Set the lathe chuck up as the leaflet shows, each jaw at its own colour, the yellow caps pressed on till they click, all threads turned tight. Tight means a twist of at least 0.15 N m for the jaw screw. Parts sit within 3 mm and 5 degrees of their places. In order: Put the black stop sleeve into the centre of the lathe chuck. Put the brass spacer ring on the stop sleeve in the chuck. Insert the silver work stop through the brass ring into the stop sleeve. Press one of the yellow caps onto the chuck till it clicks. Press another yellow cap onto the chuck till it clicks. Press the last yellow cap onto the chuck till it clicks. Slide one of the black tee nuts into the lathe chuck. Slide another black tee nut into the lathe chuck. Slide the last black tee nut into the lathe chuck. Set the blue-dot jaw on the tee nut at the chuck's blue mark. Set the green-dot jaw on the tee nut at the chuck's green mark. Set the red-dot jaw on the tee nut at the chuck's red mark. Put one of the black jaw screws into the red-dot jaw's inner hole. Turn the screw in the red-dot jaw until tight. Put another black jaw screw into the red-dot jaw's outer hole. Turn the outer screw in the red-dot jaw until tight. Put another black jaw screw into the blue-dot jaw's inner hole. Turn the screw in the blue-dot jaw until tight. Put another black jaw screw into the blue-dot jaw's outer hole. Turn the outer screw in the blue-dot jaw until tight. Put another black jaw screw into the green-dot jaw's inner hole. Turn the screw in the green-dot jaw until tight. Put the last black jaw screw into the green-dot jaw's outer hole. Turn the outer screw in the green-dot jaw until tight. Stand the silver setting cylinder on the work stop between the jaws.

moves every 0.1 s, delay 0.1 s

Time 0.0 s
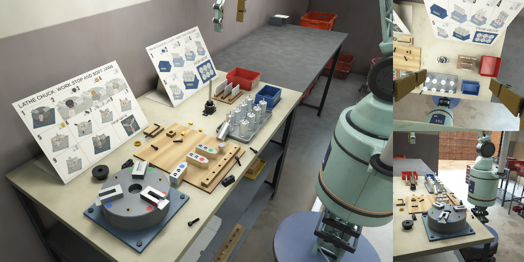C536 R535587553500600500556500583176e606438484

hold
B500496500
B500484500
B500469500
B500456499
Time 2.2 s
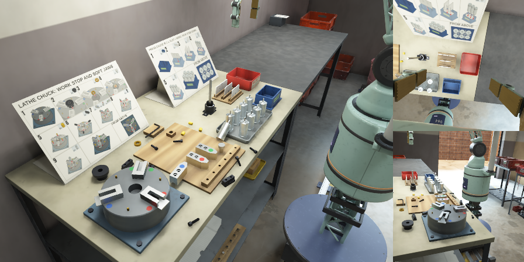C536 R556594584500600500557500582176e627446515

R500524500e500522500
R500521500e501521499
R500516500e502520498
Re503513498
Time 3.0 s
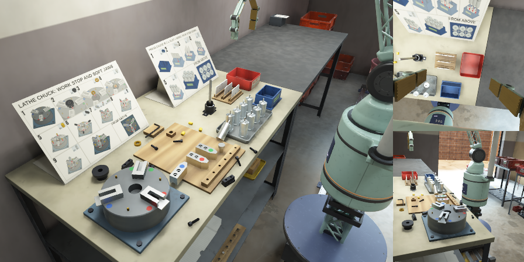C536 R556604584500600500557500582176e627456514

R493502491500503500460
R484503481500506500460
R473506468500510500460
R465508460500513500460
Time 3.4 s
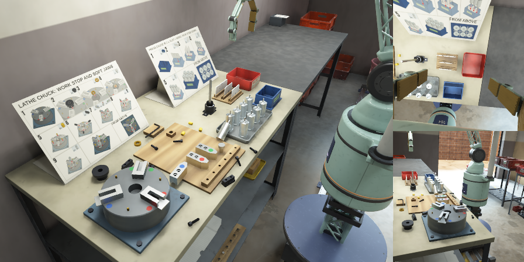C536 R553605581500600500560500580166e626456513

R459510453500515500460
R457510450500516501460
R457510450499516501460
R457509449498516501465
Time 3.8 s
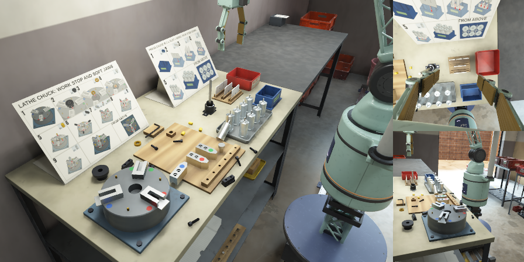C536 R535609560501600502578498563101e615458505

R456510450498516502500
R457510449498517502500
R456510449498517502500
R456510449498516502500
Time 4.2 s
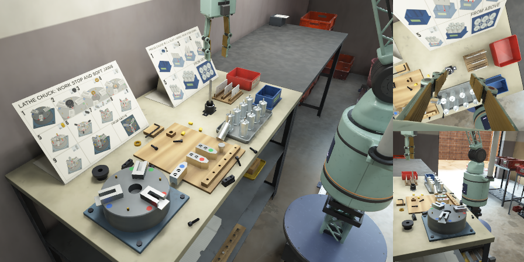C536 R517613539502600502591498542074e603461498

R456510449498516502500
R456510450498516502500
R456510449498517502500
R456510449499517502500
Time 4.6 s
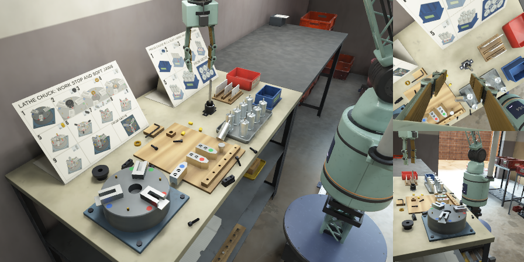C536 R499617518502600501598498519074e590467491

R456510449499516502500
R456511449498516502500
R456511450498516503500
R456510450498516503500
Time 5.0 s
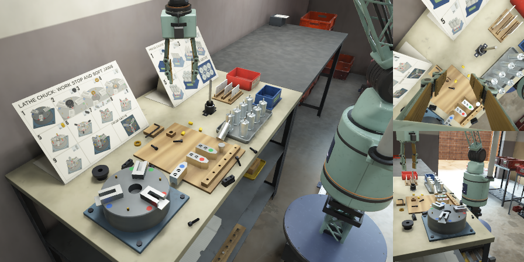C536 R482621496502600501600498495074e577474481

R455510449499517502500
R455510450499517502500
R455511450499516502500
R456510450498516502500
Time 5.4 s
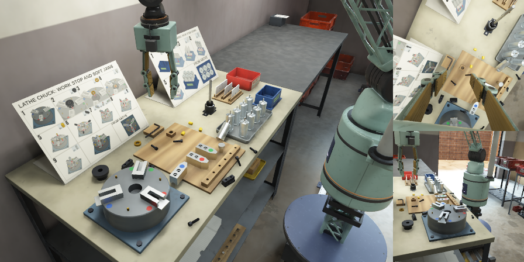C536 R464625475502600501596498471074e563485471

R456511449499516502500
R456511450499516503500
R455511449499517503500
R455511450499517502500
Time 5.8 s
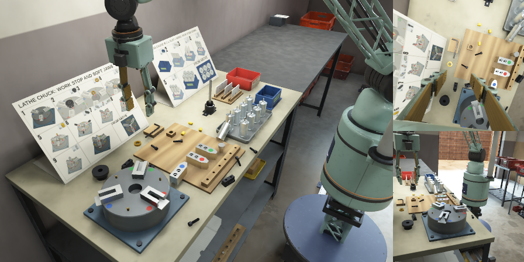C536 R446630454502600501586499449074e550499460

R455511449499516502500
R456511451499516503500
R461514456499514503500
R468517464499512503500
